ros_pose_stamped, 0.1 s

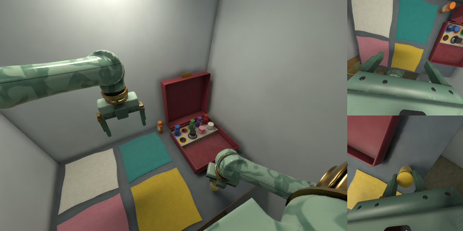R 249 -313 99, 12 -11 -99, -72 -70 -1, 39. L 474 -27 355, 0 0 -100, 0 -100 0, 110. Camera 109 -36 697, 68 -32 -66, -43 -90 0
right_pose: {position: {x: 0.2489, y: -0.3125, z: 0.0993}, orientation: {x: 0.917, y: -0.389, z: 0.077, w: 0.028}}
right_gripper: {position: 0.0389}
left_pose: {position: {x: 0.4742, y: -0.0270, z: 0.3549}, orientation: {x: -1.000, y: 0.000, z: 0.000, w: 0.000}}
left_gripper: {position: 0.1100}

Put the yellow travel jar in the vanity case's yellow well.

right_pose: {position: {x: 0.2559, y: -0.3125, z: 0.1264}, orientation: {x: 0.917, y: -0.389, z: 0.077, w: 0.029}}
right_gripper: {position: 0.0341}
left_pose: {position: {x: 0.4744, y: -0.0271, z: 0.3548}, orientation: {x: -1.000, y: 0.000, z: 0.000, w: 0.000}}
